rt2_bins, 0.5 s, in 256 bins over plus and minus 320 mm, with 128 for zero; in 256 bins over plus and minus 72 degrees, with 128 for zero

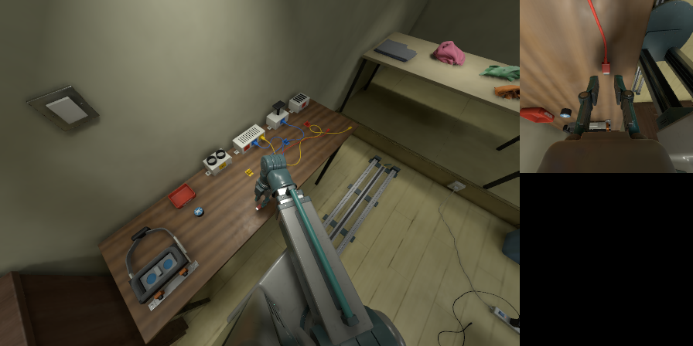R 215 421 63, -25 1 -97, -2 -100 0, 26. Base. Camera 4 218 768, 37 37 -85, 70 -71 0

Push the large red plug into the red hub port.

0 127 128 116 128 128 129 186 128 128 128
